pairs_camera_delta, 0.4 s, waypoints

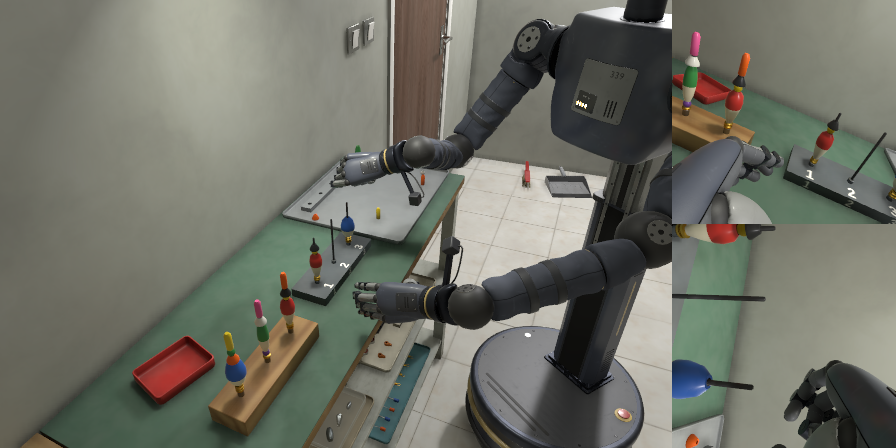R 26 -100 1229, -35 16 92, -92 14 -37, 12, tips 18 28 107, 17 66 108, 7 44 74, -10 40 66, -22 39 59. L 104 128 987, -6 1 100, 100 -6 6, 96, tips 15 12 123, 21 -106 124, 4 -106 125, -12 -107 122, -28 -104 102. Base. Camera 755, -5 -84 -54

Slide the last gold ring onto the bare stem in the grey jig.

R: position x=+10 y=-21 z=+81 rotation rx=-13.6 ry=+20.9 rz=+8.8 grip=+1 thumb thumb_x=+0 thumb_y=+0 thumb_z=+0 index index_x=+0 index_y=+0 index_z=+0 middle middle_x=+0 middle_y=+0 middle_z=+0 ring ring_x=+0 ring_y=+0 ring_z=+0 little little_x=+0 little_y=+0 little_z=+0 | L: position x=+0 y=+0 z=+0 | base forward=+0 left=+0 turn_left=+0.0
